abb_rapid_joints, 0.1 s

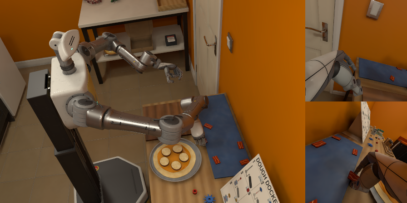R joints 72 43 -86 81 -120 99 -24, 636 -260 17, 18 -3 -98, -14 -99 1, 13, tips 15 29 135, 16 69 136, 7 47 78, -11 44 69. L joints 34 64 -58 123 14 -37 120, 612 147 134, 16 -75 -64, -98 -21 0, 17, tips 16 -27 123, 18 -74 124, 7 -47 80, -11 -43 71. Torso joints 775. Base. Camera 295 -1196 1330, 8 71 -70, 97 -22 -12
T_ROB_R: MoveAbsJ [72.4,43.2,-85.8,80.5,-120.3,99.2,-23.8], vmax, fine, tool0;
T_ROB_R: g_MoveTo 12.6;
T_ROB_R: Set_thumb [15.0,29.1,134.6];
T_ROB_R: Set_index [16.4,69.1,135.7];
T_ROB_R: Set_middle [6.9,46.8,78.0];
T_ROB_R: Set_ring [-10.9,43.5,69.4];
T_ROB_L: MoveAbsJ [34.1,63.6,-58.2,123.3,14.2,-36.6,120.0], vmax, fine, tool0;
T_ROB_L: g_MoveTo 17.2;
T_ROB_L: Set_thumb [15.8,-27.2,122.7];
T_ROB_L: Set_index [17.7,-73.8,123.8];
T_ROB_L: Set_middle [7.0,-47.3,79.9];
T_ROB_L: Set_ring [-10.8,-43.3,71.2];
Set_torso [775.2];
Set_base [0.0,0.0,0.0];

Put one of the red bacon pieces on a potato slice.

T_ROB_R: MoveAbsJ [72.5,43.2,-85.8,80.6,-120.2,99.3,-23.8], vmax, fine, tool0;
T_ROB_R: g_MoveTo 9.4;
T_ROB_R: Set_thumb [15.0,31.6,134.0];
T_ROB_R: Set_index [16.4,66.8,135.5];
T_ROB_R: Set_middle [6.8,46.8,77.9];
T_ROB_R: Set_ring [-10.9,43.5,69.8];
T_ROB_L: g_MoveTo 17.0;
T_ROB_L: Set_thumb [15.6,-27.2,122.6];
T_ROB_L: Set_index [16.9,-73.8,123.8];
T_ROB_L: Set_middle [6.2,-47.3,79.6];
T_ROB_L: Set_ring [-10.9,-43.2,71.3];
Set_base [0.1,-0.1,0.0];
